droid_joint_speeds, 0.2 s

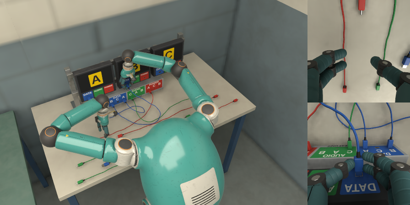R joints 124 37 -64 71 91 -100 -31, 587 -6 989, 11 5 -99, -5 100 4, 11, tips 0 -14 145, 12 13 146, -12 13 146. L joints 118 89 -75 135 104 -92 73, 374 246 914, 1 11 -99, -100 1 -1, 40, tips 0 29 145, 12 -28 146, -12 -28 147. Torso joints 372. Base. Camera -609 439 2087, 63 -33 -70, -48 -88 -2

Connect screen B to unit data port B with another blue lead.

[0.01, -0.03, -0.01, -0.10, -0.02, 0.00, -0.07, 1.00, 0.000, 0.015, -0.007, 0.000, -0.015, -0.007, 0.000, -0.014, -0.006, 0.00, 0.00, 0.00, -0.01, 0.00, 0.00, -0.01, 0.68, 0.000, 0.000, 0.000, 0.000, 0.000, 0.000, 0.000, 0.000, 0.000, 0.000, 0.000, 0.000, 0.00]
